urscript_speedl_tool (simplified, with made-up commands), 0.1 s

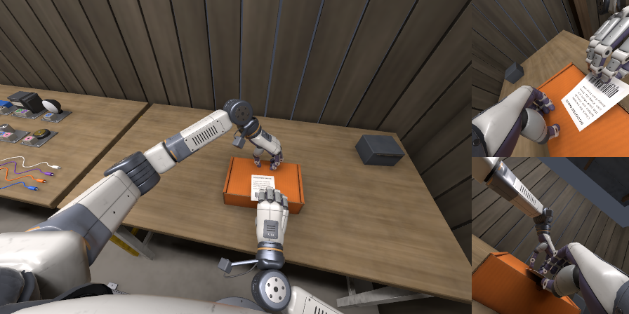R 81 484 277, 9 50 86, 5 -87 50, 16, tips 15 31 125, 21 62 125, 4 61 125, -12 62 121, -28 64 109. L 105 499 414, -1 100 -3, -99 0 16, 29, tips 15 -25 124, 21 -69 126, 4 -70 125, -13 -69 122, -28 -71 109. Base. Camera 591, 0 74 67, 100 0 0

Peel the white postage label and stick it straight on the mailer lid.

right: speedl(in_tool([0.000, 0.000, 0.000, 0.00, 0.00, 0.00]), a=5)
right: rq_move(214)
right: set_thumb([0.000, 0.000, 0.000])
right: set_index([0.000, 0.000, 0.000])
right: set_middle([0.000, 0.000, 0.000])
right: set_ring([0.000, 0.000, 0.000])
right: set_little([0.000, 0.000, 0.000])
left: speedl(in_tool([0.000, 0.000, 0.000, 0.00, 0.00, 0.00]), a=5)
left: rq_move(175)
left: set_thumb([0.000, 0.000, 0.000])
left: set_index([0.000, 0.000, 0.000])
left: set_middle([0.000, 0.000, 0.000])
left: set_ring([0.000, 0.000, 0.000])
left: set_little([0.000, 0.000, 0.000])
set_base([0.000, 0.000, 0.00])
